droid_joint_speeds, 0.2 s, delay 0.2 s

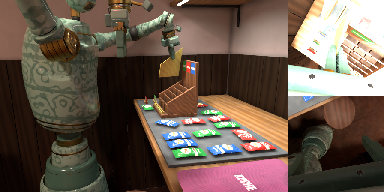R joints 24 135 1 129 164 -92 56, 304 -345 1155, 0 0 -100, 0 -100 0, 110. L joints 112 38 -87 95 134 -138 133, 544 248 1106, 20 31 -93, 47 -87 -19, 3. Torso joints 305. Base. Camera 359 -1066 1179, 1 98 -22, 100 -2 -2

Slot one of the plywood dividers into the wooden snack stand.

[0.00, 0.00, 0.00, 0.00, 0.00, 0.00, 0.00, 0.00, -0.44, 0.00, 0.41, 0.21, -0.53, 0.38, -0.63, 1.00, 0.000, 0.000, 0.000, 0.00]
